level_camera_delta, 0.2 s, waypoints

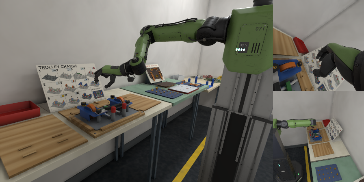R -174 177 775, -49 80 36, -86 -51 -4, 39, tips 14 20 124, 24 74 125, 6 74 125, -10 40 66. Base. Camera 383, 2 26 97, 100 -6 0

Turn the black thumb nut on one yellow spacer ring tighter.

R478499518485519502499t500500500r500500499 B500500500
